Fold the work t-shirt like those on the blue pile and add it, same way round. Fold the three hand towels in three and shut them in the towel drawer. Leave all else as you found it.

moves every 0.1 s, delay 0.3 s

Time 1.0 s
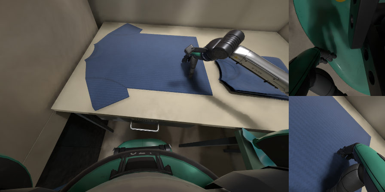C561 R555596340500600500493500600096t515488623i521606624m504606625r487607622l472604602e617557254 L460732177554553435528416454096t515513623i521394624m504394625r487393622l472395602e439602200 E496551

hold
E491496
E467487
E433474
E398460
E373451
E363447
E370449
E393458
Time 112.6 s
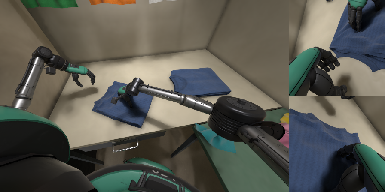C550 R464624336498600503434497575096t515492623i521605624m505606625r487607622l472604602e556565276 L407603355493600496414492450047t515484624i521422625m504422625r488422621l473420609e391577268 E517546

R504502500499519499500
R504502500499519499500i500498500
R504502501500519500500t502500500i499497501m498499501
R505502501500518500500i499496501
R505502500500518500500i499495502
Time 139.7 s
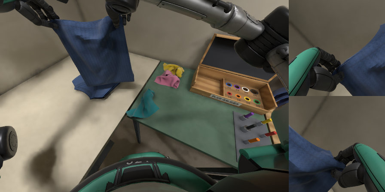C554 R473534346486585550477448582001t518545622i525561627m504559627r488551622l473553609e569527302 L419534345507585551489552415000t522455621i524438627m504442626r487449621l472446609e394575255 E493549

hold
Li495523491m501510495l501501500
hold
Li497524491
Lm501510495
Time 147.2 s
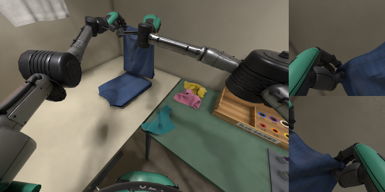C546 R503538395514563577511422562000t517545621i525560627m504560627r488551622l473553609e563536292 L463538431536562569471578445000t524456622i527439627m503445625r487450621l473448609e439537303 E506541

hold
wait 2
B501500499
B505501490
L500499500 B512503477
B517505467
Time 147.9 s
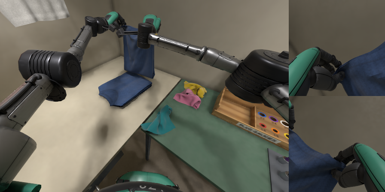C546 R503538395514563577511422562000t517545621i525560627m504560627r488551622l473553609e563536292 L463538431536562569471578445000t524456622i527439627m503445625r487450621l473448609e439537303 E506541

B516504469
B510502481
hold
hold
hold
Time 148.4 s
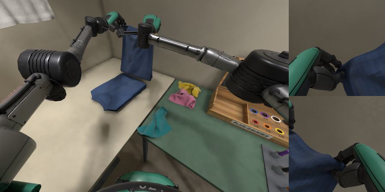C546 R503538395514563577511422562000t517545621i525560627m504560627r488551622l473553609e563536291 L463539431537562569471578445000t524456622i527439627m503445625r487450621l473448609e439537302 E506541

hold
hold
hold
hold
hold
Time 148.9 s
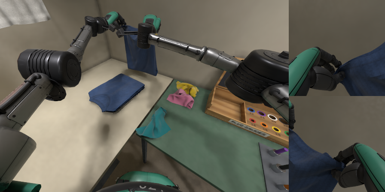C546 R503538395514562577511422561000t517545621i525560627m504560627r488551622l473553609e563536293 L463538431537562570471579445000t524456622i527439627m503445625r487450621l473448609e439537304 E506541

hold
hold
hold
hold
hold
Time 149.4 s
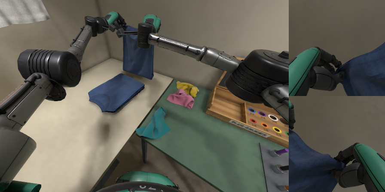C546 R503538395514562577511422561000t517545621i525560627m504560627r488551622l473553609e563536292 L463538431536562569471578445000t524456622i527439627m503445625r487450621l473448609e439537303 E506541

L500499499
hold
hold
R499501499 L498501499
R497501498 L496501498
